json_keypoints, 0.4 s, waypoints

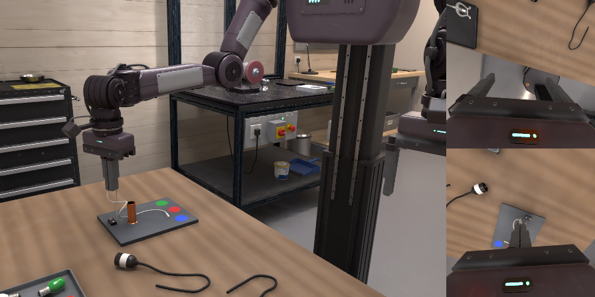R 583 -264 122, 0 0 -100, 23 -97 0, 1. L 413 331 221, 0 0 -100, 0 -100 0, 110. Base. Camera 996 440 450, -71 -64 -29, -67 74 1
{"right": {"points": [582.9, -264.6, 241.5, 580.3, -254.2, 121.6, 585.1, -274.5, 121.5]}, "left": {"points": [413.1, 331.1, 341.4, 412.9, 265.9, 221.5, 412.8, 395.9, 221.3]}, "base": [0.0, 0.0, 0.000]}

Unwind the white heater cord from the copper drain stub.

{"right": {"points": [572.4, -315.4, 234.4, 570.3, -305.4, 114.4, 574.0, -325.4, 114.4]}, "left": {"points": [413.3, 330.9, 341.3, 413.2, 265.7, 221.4, 413.1, 395.7, 221.2]}, "base": [0.0, 0.1, 0.000]}
